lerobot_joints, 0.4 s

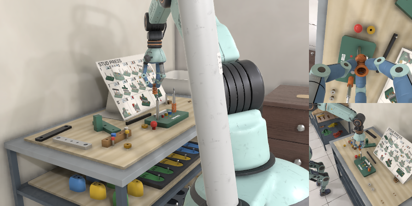R joints 44 37 68 8 69 -31, 432 -411 192, 0 2 -100, 96 -27 0, 16, tips 0 -15 146, 15 8 146, -13 8 146. Torso joints 249. Base. Camera -270 651 441, 54 -81 -25, -84 -55 -3
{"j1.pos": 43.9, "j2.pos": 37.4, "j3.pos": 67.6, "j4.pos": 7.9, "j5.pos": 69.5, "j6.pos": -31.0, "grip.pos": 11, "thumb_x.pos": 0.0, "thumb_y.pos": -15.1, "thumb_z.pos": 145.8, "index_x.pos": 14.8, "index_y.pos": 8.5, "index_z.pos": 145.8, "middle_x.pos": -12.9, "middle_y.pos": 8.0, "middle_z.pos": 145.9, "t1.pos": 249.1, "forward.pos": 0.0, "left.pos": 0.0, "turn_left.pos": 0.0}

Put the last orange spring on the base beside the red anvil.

{"j1.pos": 45.0, "j2.pos": 39.8, "j3.pos": 63.3, "j4.pos": 7.8, "j5.pos": 71.1, "j6.pos": -31.9, "grip.pos": 1, "thumb_x.pos": 0.0, "thumb_y.pos": -0.7, "thumb_z.pos": 138.0, "index_x.pos": -4.3, "index_y.pos": -2.4, "index_z.pos": 133.9, "middle_x.pos": 6.8, "middle_y.pos": -1.5, "middle_z.pos": 134.0, "t1.pos": 249.1, "forward.pos": 0.0, "left.pos": -0.1, "turn_left.pos": 0.0}
